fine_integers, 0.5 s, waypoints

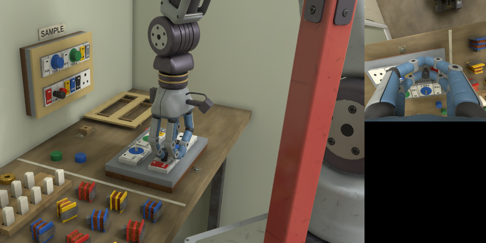R 661 101 848, -3 -2 -100, -52 85 0, 0, tips 18 -6 143, 18 4 142, -18 14 146, -18 -13 146. Base. Camera -35 469 1265, 80 -45 -40, -47 -88 5
66126,10083,84842,8476,-29921,142,0,1846,-627,14299,1842,421,14162,-1842,1402,14597,-1842,-1345,14606,0,0,0

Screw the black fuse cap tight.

66147,11893,84876,-8148,-30062,-224,1223,1846,-1395,14648,1842,1351,14633,-1842,1361,14613,-1842,-1304,14628,-3,-1,-2
